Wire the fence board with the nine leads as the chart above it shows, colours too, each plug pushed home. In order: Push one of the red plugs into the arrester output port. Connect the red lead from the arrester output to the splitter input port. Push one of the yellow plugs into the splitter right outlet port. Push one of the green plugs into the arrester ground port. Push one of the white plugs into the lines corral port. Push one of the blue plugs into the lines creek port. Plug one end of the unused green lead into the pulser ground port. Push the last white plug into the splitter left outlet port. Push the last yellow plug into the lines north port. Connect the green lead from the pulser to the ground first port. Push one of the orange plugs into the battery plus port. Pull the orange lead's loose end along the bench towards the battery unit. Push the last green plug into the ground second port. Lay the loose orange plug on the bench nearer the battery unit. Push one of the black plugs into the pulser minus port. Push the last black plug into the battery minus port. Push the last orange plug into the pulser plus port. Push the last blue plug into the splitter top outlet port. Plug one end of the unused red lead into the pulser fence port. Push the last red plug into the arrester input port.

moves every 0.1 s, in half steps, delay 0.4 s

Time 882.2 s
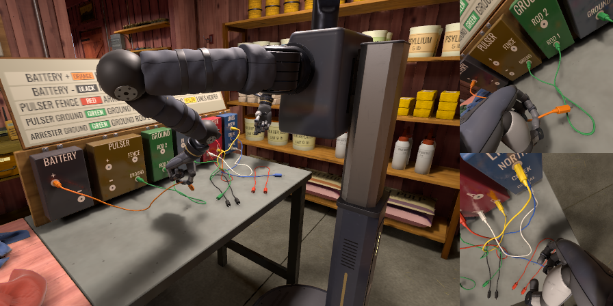C518 R527569544467548419504587550016t517525606i517569608m507543574r490541566l478539559e621508576 L457593450498600496591500459000t517460605i519450608m506455563r490457556l478458551e448502381

L473518462506450499500e512524482
R500500500 L473520462506448501500
L473520464506450501500
L475518464506450501500
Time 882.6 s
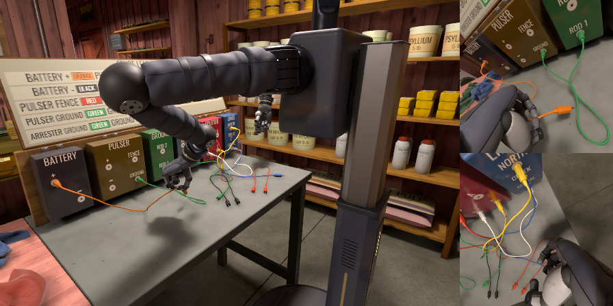C518 R527569544467548419504587550016t517525606i517569608m507543574r490541566l478539559e621508576 L454596444500600499599500484000t517460605i519450608m506455563r490457556l478458551e450508376

L475518462505450503500
L475520462505450503500
L475520464505450503500
L475520462505450503500
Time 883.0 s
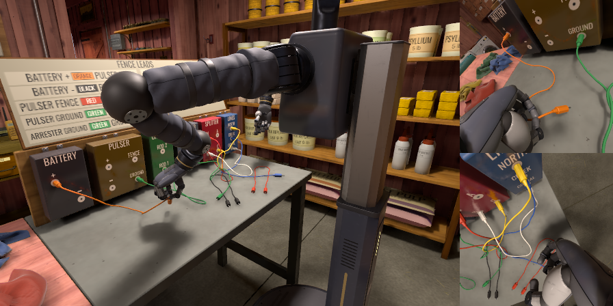C518 R527569544467548419504587550016t517525606i517569608m507543574r490541566l478539559e621508576 L448601436499600504598500522000t517460605i519450608m506455563r490457556l478458551e452512373

L478526461503450505500
L484534458503452505500
L498540463503462505500e498514510
L507544467502474502500e498514510
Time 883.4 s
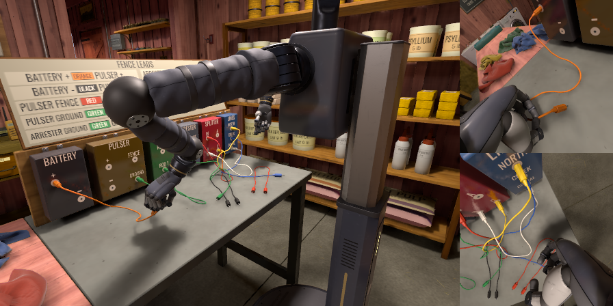C518 R527569544467548419504587550016t517525606i517569608m507543574r490541566l478539559e621508576 L442605428495600508582500557000t517460605i519450608m506455563r490457556l478458551e453514373

L513536476
L513524486
L507512495500500500500
L502504498
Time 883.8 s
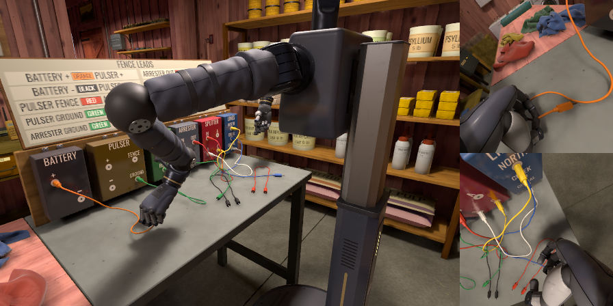C518 R527569544467548419504587550016t517525606i517569608m507543574r490541566l478539559e621508576 L440613420489599508560500580000t517460605i519450608m506455563r490457556l478458551e453517374

hold
hold
Lt501494497i501507495m500500501l500500501
Lt501502500i500496498m500501505r500500503l501502502
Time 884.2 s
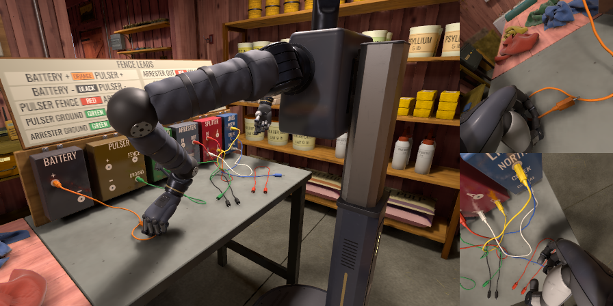C518 R527569544467548419504587550016t517525606i517569608m507543574r490541566l478539559e621508576 L441617417489599508558500582000t517460605i519450608m506455563r490457556l478458551e453519375

Lt500511501i498485500m500501510r500502505l501502505
Lt500513500i496482500m500500508r500503508l501502508
Lt500514501i497484500m500500506
Lt500507500i499493500m500500503r500501505
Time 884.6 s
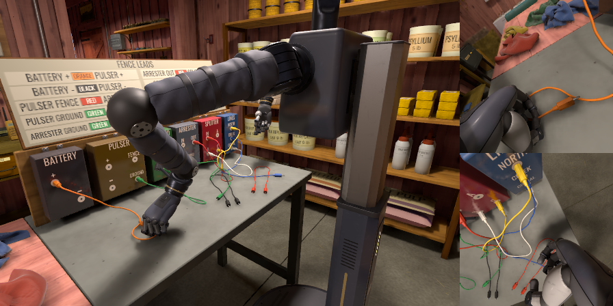C518 R527569544467548419504587550016t517525606i517569608m507543574r490541566l478539559e621508576 L442618417489599508558500582000t517460605i521450607m506455563r490457556l478459551e453519375

Lt500503501
hold
hold
hold
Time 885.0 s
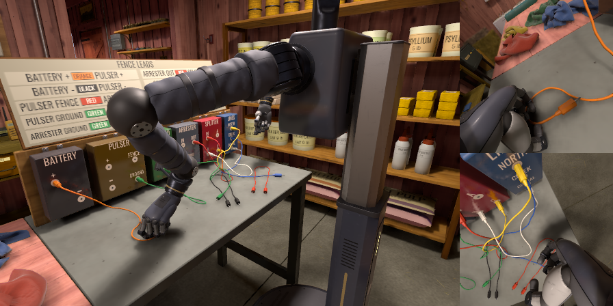C518 R527569544467548419504587550016t517525606i517569608m507543574r490541566l478539559e621508576 L442618417489599508558500582015t517474606i517431607m506456573r490460564l479461559e453519375

hold
hold
L500496500
L498492498
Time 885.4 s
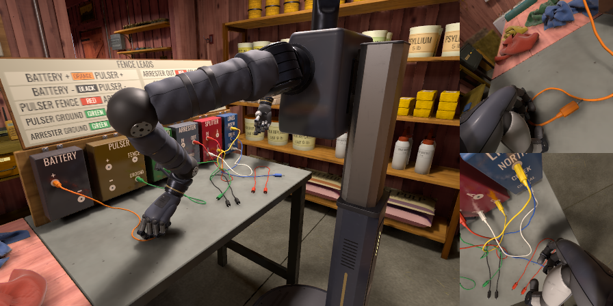C518 R527569544467548419504587550016t517525606i517569608m507543574r490541566l478539559e621508576 L442618417489599508558500582017t517476607i517431607m506456574r490460566l479461559e453519375

L496484497502500502500
L492474500505500507500
L487472505510500512500
L483478513514500519500
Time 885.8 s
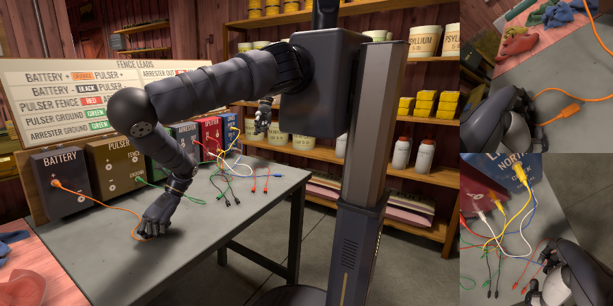C518 R527569544467548419504587550016t517525606i517569608m507543574r490541566l478539559e621508576 L442617417489599508558500582017t517476607i517431607m506456574r490460566l479461559e453519374

L482486517515500524500
L484492517514500521500
L486496516513500517500
L491498512509500514500
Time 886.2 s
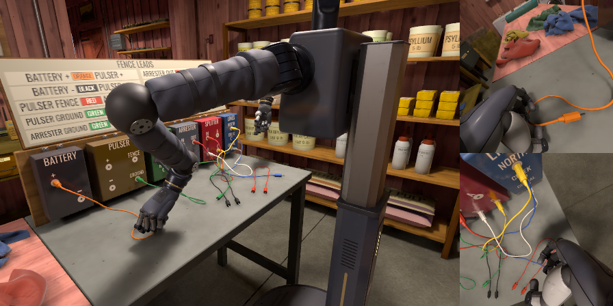C518 R527569544467548419504587550016t517525606i517569608m507543574r490541566l478539559e621508576 L440613417484598511558500582017t517476607i517431607m506456574r490460566l479461559e454517371

L494500507506500509500
L497500504
hold
hold
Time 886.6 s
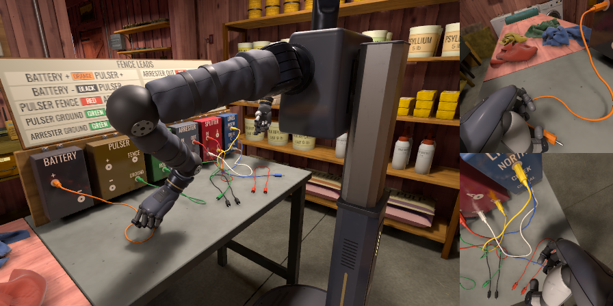C518 R527569544467548419504587550016t517525606i517569608m507543574r490541566l478539559e621508576 L435610422469592522558500582017t517476607i517431607m506456574r490460566l479461559e455518371

L502480502500486500500
L507456508500470500500
L520432521500460500500
L535414536500454500500e477492542
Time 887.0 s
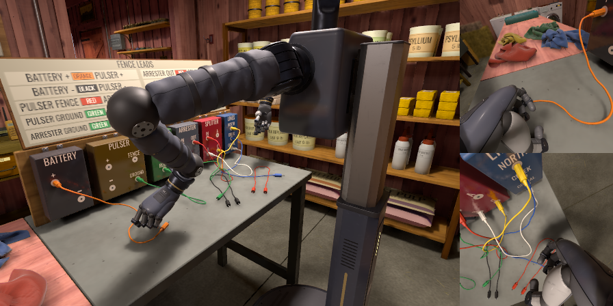C518 R527569544467548419504587550016t517525606i517569608m507543574r490541566l478539559e621508576 L435610422466591524558500582017t517476607i517431607m506456574r490460566l479461559e454519371

L552404554500450500500e466490573
L565408569498446500500e457482605
L577428582498442500500e456470640
L585448592498436500500e468462663
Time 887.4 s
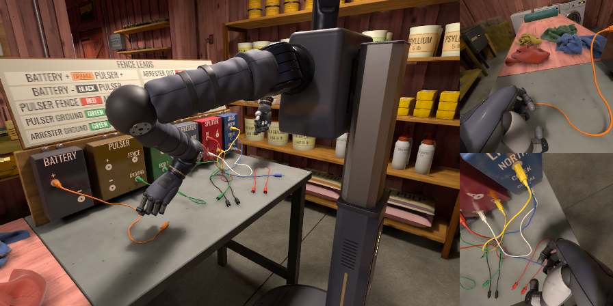C518 R527569544467548419504587550016t517525606i517569608m507543574r490541566l478539559e621508576 L438599425461591516537499593017t517476607i517431607m506456574r490460566l479461559e453518374

L592472597498430500500e486466665
L596494598498428500500e503464658
L596516596498428500500e518472645
L590536595500428500500e527502616
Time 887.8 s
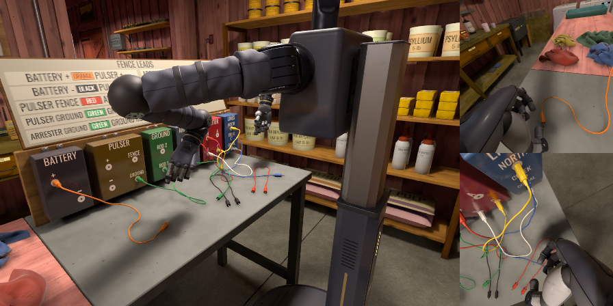C518 R527569544467548419504587550016t517525606i517569608m507543574r490541566l478539559e621508576 L452582439458591499497499600017t517476607i517431607m506456574r490460566l479461559e445514395

L582562587502434500500e531544586
L570584574502442498500e532568562
L552596554502446498500
L535598536502450498500
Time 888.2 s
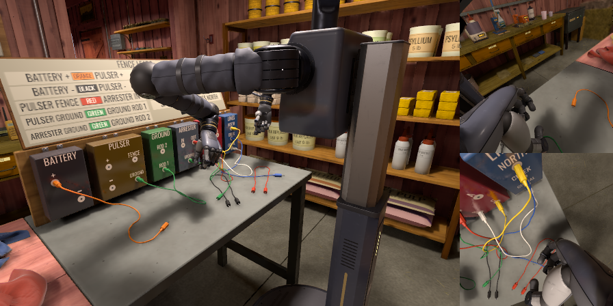C518 R527569544467548419504587550016t517525606i517569608m507543574r490541566l478539559e621508576 L473581459464590477447501585017t517476607i517431607m506456574r490460566l479461559e445507429

L519584518502460500500e517564497
L505562507502472500500e511548488
L500534500502484500500
L500512500
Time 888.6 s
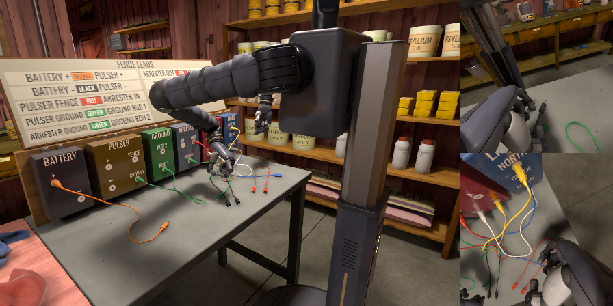C518 R527569544467548419504587550016t517525606i517569608m507543574r490541566l478539559e621508576 L487599473476590464417500555017t517476607i517431607m506456574r490460566l479461559e452519444

hold
hold
L493510492507504497500
L489520485511504494500
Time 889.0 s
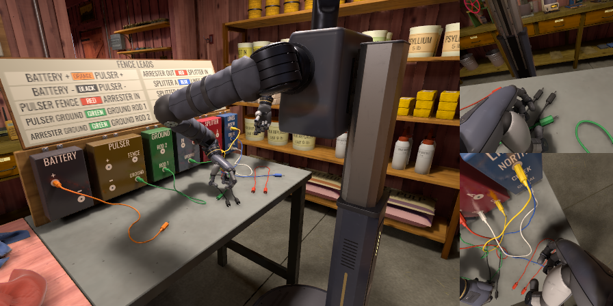C518 R527569544467548419504587550016t517525606i517569608m507543574r490541566l478539559e621508576 L488610475483590460408500540017t517476607i517431607m506456574r490460566l479461559e455529443

L489528483511504494500
L489530485509504496500
L493526492507504497500
L498520498
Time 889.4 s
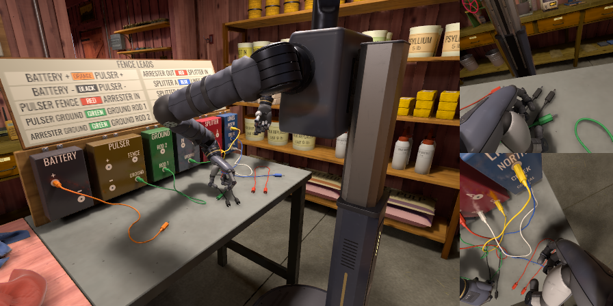C518 R527569544467548419504587550016t517525606i517569608m507543574r490541566l478539559e621508576 L488611474484592464409500541017t517476607i517431607m506456574r490460566l479461559e454529442

hold
hold
L500502500
Li499499501
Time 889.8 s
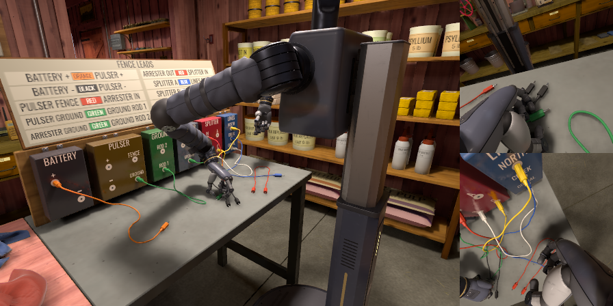C518 R527569544467548419504587550016t517525606i517569608m507543574r490541566l478539559e621508576 L486617472486594470410500543017t517476607i517431607m506456574r490460566l479461559e453531438

Lt500496500i500503501
Lt500495500i500504501
Li500504501
Lt500497500i500505500
Lt500498500i500505500
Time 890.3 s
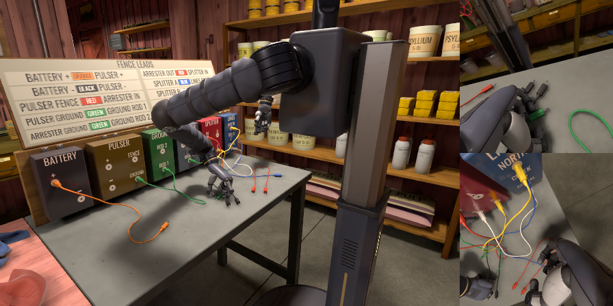C518 R527569544467548419504587550016t517525606i517569608m507543574r490541566l478539559e621508576 L486618472486594470410500543017t517476607i518431607m506456574r490460566l479461559e454532438

Li501505500
Lt500498500i501505500
Lt500497500i501505500
Lt500497500i500505500
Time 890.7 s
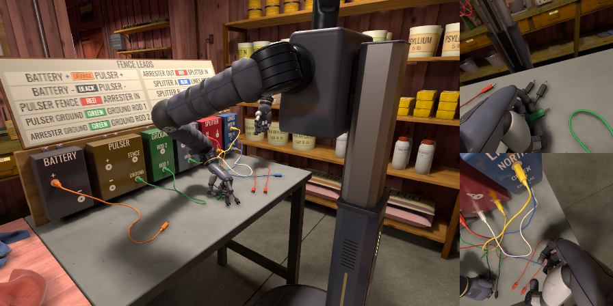C518 R527569544467548419504587550016t517525606i517569608m507543574r490541566l478539559e621508576 L486618472486594470410500543010t518471607i517435608m506456574r490460566l479461559e454532438

Lt500497500i500502500
Lt500497498i500504498r500500499
Lt501492495i502509495m500500497r500500497l500500498
Lt501488493i502513493
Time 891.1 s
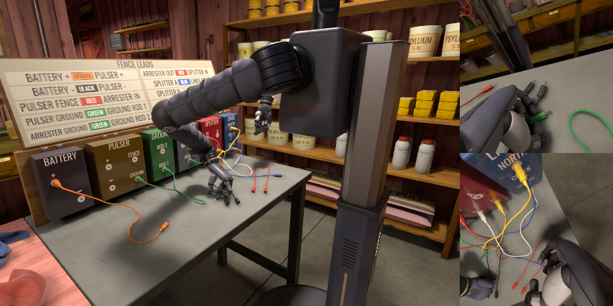C518 R527569544467548419504587550016t517525606i517569608m507543574r490541566l478539559e621508576 L486618472486594470410500543006t518469607i518440608m506456574r490460566l479461559e454532438

Lm500500497r500500497l501500497
Lt501488495m500500497r500500497
Lm500500497l501499497
Lm500500497r500500497
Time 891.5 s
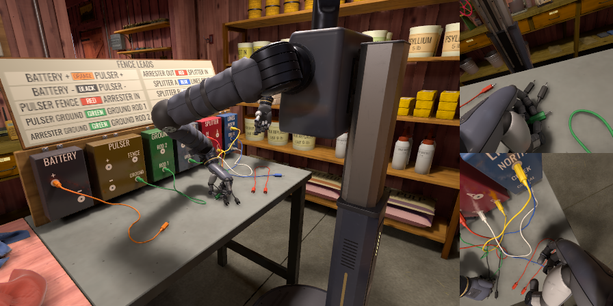C518 R527569544467548419504587550016t517525606i517569608m507543574r490541566l478539559e621508576 L486618472486594470410500543002t517467606i518442607m506456573r490460565l479461559e454532438

Lm500500497r500500497l500500498
Lt502488494m500500497l500500498
L500500500t502486492i503514492m500500497r500499498l500500498
L500490500500502502500t503480488i504519488m500500497
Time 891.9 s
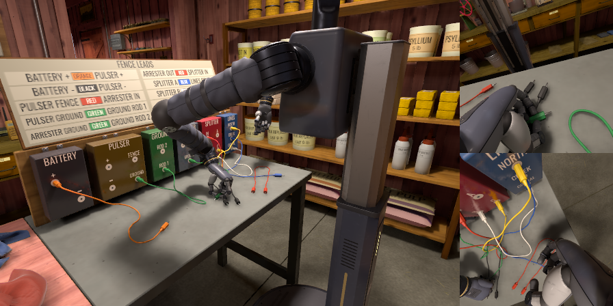C518 R527569544467548419504587550016t517525606i517569608m507543574r490541566l478539559e621508576 L486618472486594470410500543001t517466606i519443607m506456569r490460561l479461556e454532438

L500478500499508504500m500499498r499499498l500499499
L500458500501516506500t503480488m500499498r499499498l500499499
L498440502503526507500i504520487
L489430504504536509500
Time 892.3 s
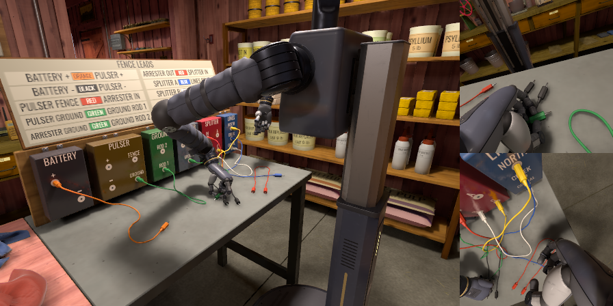C518 R527569544467548419504587550016t517525606i517569608m507543574r490541566l478539559e621508576 L486618472486594470410500543001t517466606i518443607m506456565r491460558l479460553e454532438

L478428508504544511500r500498499l500499499
L467440511506548511500
L460454514508548510500
L456466515510548510500
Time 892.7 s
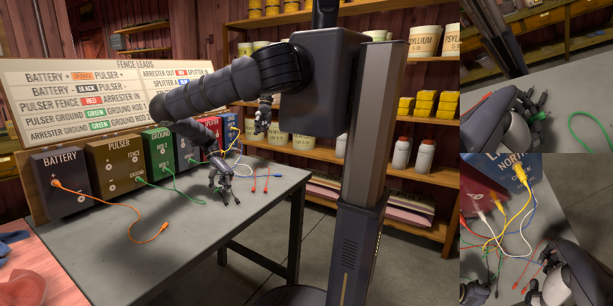C518 R527569544467548419504587550016t517525606i517569608m507543574r490541566l478539559e621508576 L486611472480594472414497551001t518465606i519443607m506455563r490459557l479459552e452526439

L456472515510548510500
L456474513511548508500
L456478513511548506500
L456480515513548507500
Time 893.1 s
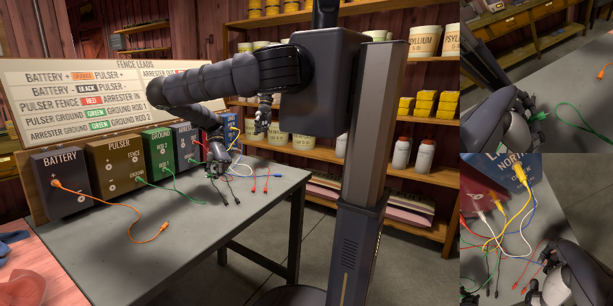C518 R527569544467548419504587550016t517525606i517569608m507543574r490541566l478539559e621508576 L478596475464592488440487578001t518466606i519443608m506455563r490457556l478458551e450515442

L456480515513548505500
L454480515514548503500
L454480513514548501500
L454480513514548501500e488464452
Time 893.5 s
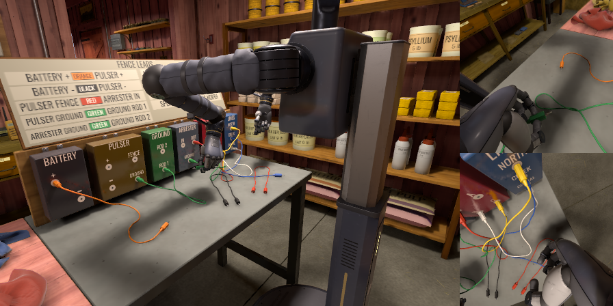C518 R527569544467548419504587550016t517525606i517569608m507543574r490541566l478539559e621508576 L468591479458590510473476593001t518466606i519443608m506455563r490457556l478458551e449507441

L454478515515548499500
L453478519515548499500
L450480522515546497500
L449490528513544497500
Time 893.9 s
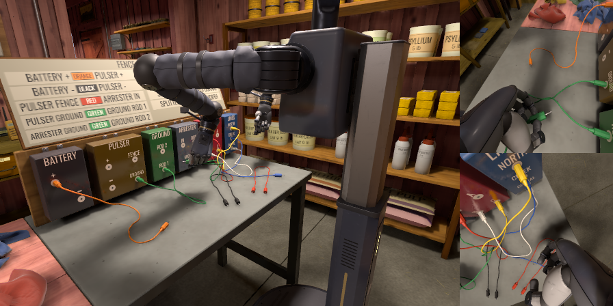C518 R527569544467548419504587550016t517525606i517569608m507543574r490541566l478539559e621508576 L459586484464587534508466594001t518466606i519443608m506455563r490457556l478458551e446501433

L451498530511538496500
L459504530509530498500
L468506526507520497500
L483506515502510498500
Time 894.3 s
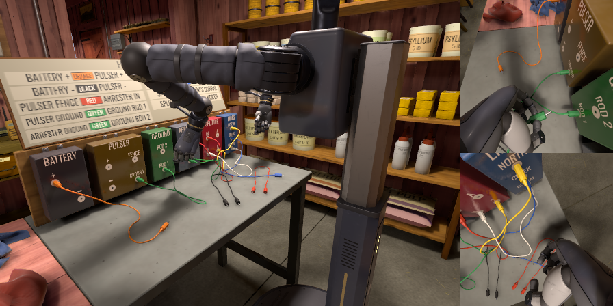C518 R527569544467548419504587550016t517525606i517569608m507543574r490541566l478539559e621508576 L450582488478583552536458583001t518466606i519443608m506455563r490457556l478458551e444495420

hold
hold
hold
hold
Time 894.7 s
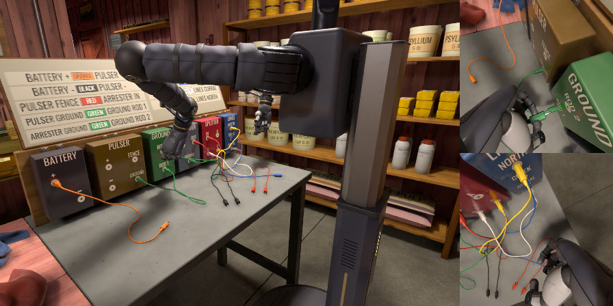C518 R527569544467548419504587550016t517525606i517569608m507543574r490541566l478539559e621508576 L441582495496579562555450567001t518466606i519443608m506455563r490457556l478458551e443495415

L495500503498502498500
L490498508497504495500
L487498512497502495500
L487498512495502495500e501492513
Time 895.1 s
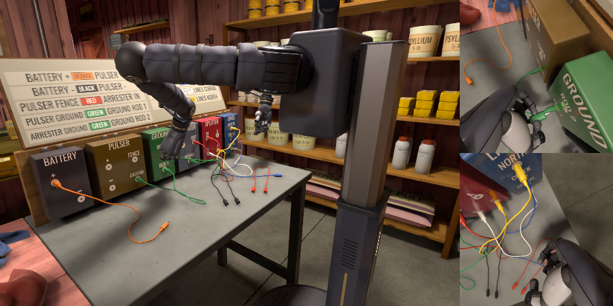C518 R527569544467548419504587550016t517525606i517569608m507543574r490541566l478539559e621508576 L440582496497579562556450566001t518466606i519443608m506455563r490457556l478458551e443496415

L488500510495504493500e501494513
L488498510495504493500
L488498510
L488500510498502498500
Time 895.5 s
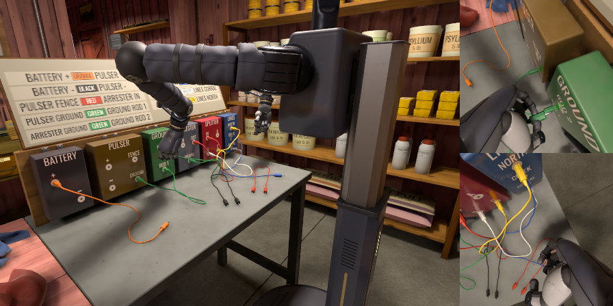C518 R527569544467548419504587550016t517525606i517569608m507543574r490541566l478539559e621508576 L439582497500580561556450566001t518466606i519443608m506455563r490457556l478458551e443495416

L488500508
L491500506
L495500505
hold
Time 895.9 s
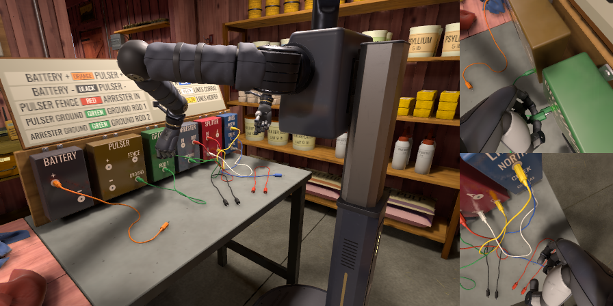C518 R527569544467548419504587550016t517525606i517569608m507543574r490541566l478539559e621508576 L436582500505582558555450566001t518466606i519443608m506455563r490457556l478458551e443495418

hold
L495498505502496502500
L494498509501490504500
L492498511503482505500
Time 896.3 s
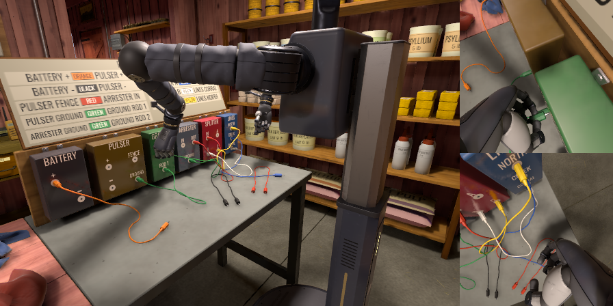C518 R527569544467548419504587550016t517525606i517569608m507543574r490541566l478539559e621508576 L434582501506582557555450566001t517465606i519443608m506455563r490457556l478458551e443495419

L487498514503476505500
L486498516501470506500
L484494517501470506500
L480494518499478504500
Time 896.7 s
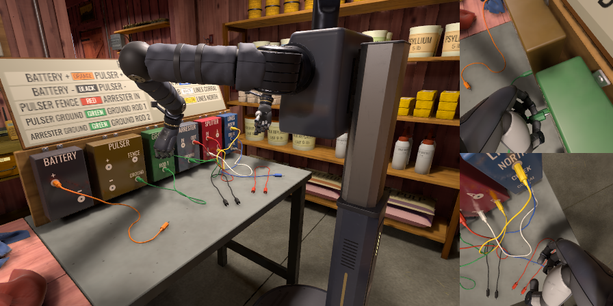C518 R527569544467548419504587550016t517525606i517569608m507543574r490541566l478539559e621508576 L434582501503582558554450568001t517465606i519443608m506455563r490457556l478458551e444495420

L477496520500486500500
hold
hold
L487496514
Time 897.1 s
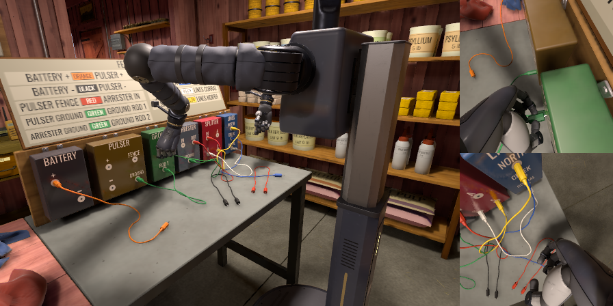C518 R527569543467548419504586550016t517525606i517569608m507543574r490541566l478539559e621508576 L433582502489581557541451577001t514465606i519443608m506455563r490457556l478458551e444496425

hold
L487496512t506485492i503516491
L494496507t502495498i501506498
L502496502t500501500i500499500
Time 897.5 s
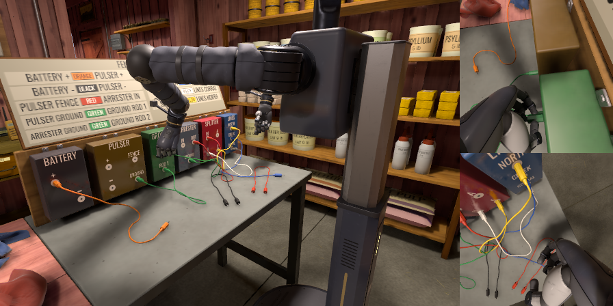C518 R527568543467548419504586550016t517525606i517569608m507543574r490541566l478539559e621508576 L431582503486581556536451580000t513464605i519443607m506455563r490457556l478458551e445497427

L504498501t500502500i500499500
L505496497498502500500t500504501i500498499
L512484484498508502500t500505501i500497499
L521470468495518503500t501510501i499490499m500501505r500502504l500502504e498470471
L532458445492532507500t503507501i498490499m500501506l500501503
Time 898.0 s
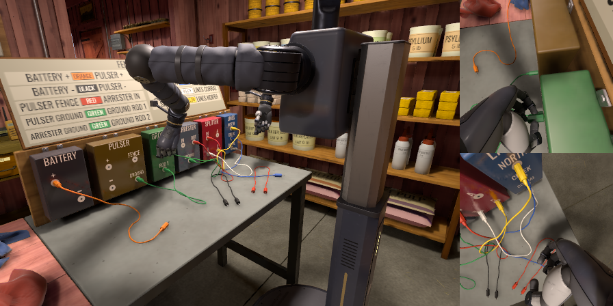C518 R527569544467548419504587550016t517525606i517569608m507543574r490541566l478539559e621508576 L432582503485581556536451580001t513465606i519442608m506455563r490457556l478458551e444496426

L540460429490542508500t504504500i499494500m500500506r500502507l501502506
L547478422490552510500m500500506r500500504
L547498424489560514500m500500506r500500503l500500503e500504412
L534510438488562516500r500500502l500500502e501530416
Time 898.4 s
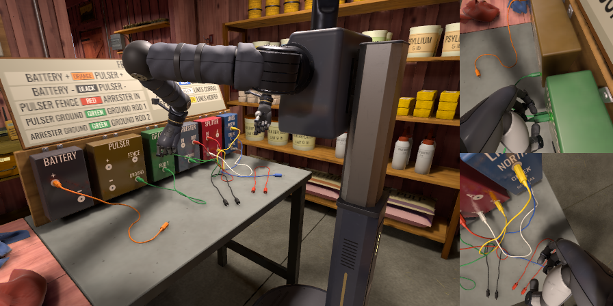C518 R527569544467548419504587550016t517525606i517569608m507543574r490541566l478539559e621508576 L434579500488582556542453578010t513471607i518437607m506456563r490457556l478459551e444493423

L518514453490562516500r500500502l500500502e505540417
L503514466494562517500r500500502l501501502e511536420
L493516474496562518500r500500502e515530421
L490516478498562518500e520534423
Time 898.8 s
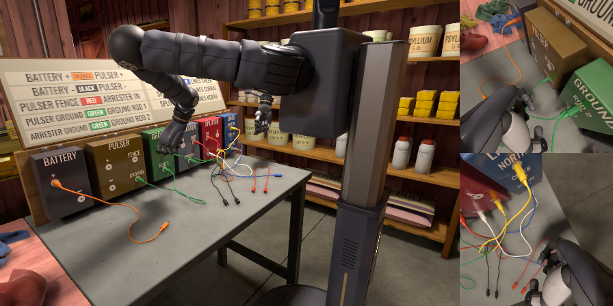C518 R527569544467548419504587550016t517525606i517569608m507543574r490541566l478539559e621508576 L444574484502586551572463559017t516475607i517431607m506456572r490459563l479460557e444489405

Re500498500 L488516477500562518500r500501501e528534418
L491516474505562517500e533528419
Re500500500 L494514472506562518500e540524418
L498512473507558516500e540520429
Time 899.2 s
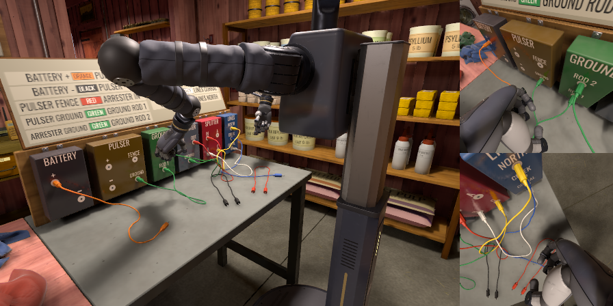C518 R527569544467548419504587550016t517525606i517569608m507543574r490541566l478539559e621508576 L446576476511589544593475526017t517475607i517431607m506456574r490459565l479461559e446496388

L501510474507550514500e536514444
L505508478508540510500e529508457
L504508482505528507500
L502504490503514505500
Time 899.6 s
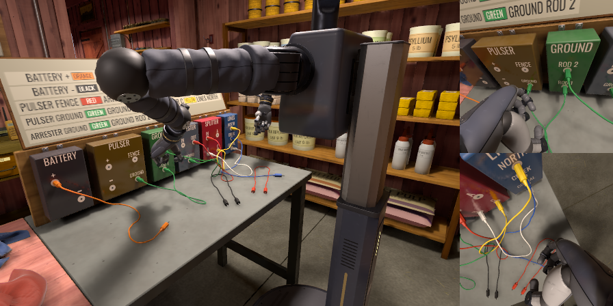C518 R527569544467548419504587550016t517525606i517569608m507543574r490541566l478539559e621508576 L445580470520591538596490474017t517475607i517431607m506456574r490460566l479461559e453503371

L500500498
hold
hold
B500500504
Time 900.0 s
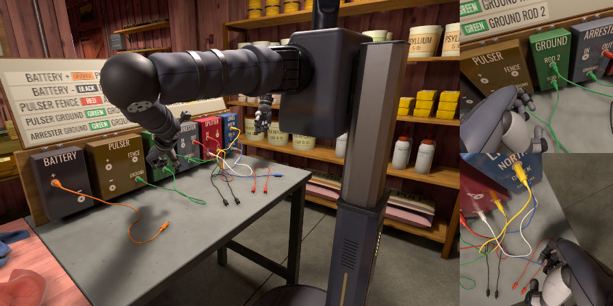C518 R527569544467548419504587550016t517525606i517569608m507543574r490541566l478539559e621508576 L445582464523591535584499446017t517475607i517431607m506456574r490460566l479461559e459505361

B500500516
B500500534
L499500496 B500500550
R497498495 B500500561
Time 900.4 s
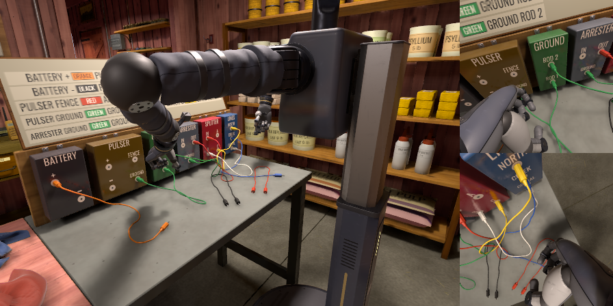C518 R527569544467548419504587550016t517525606i517569608m507543574r490541566l478539559e621508576 L445582464523591535583500444017t517475607i517431607m506456574r490460566l479461559e459505361

R497498495 B500500565
L500500498 B500500564
B500500557
B500500546
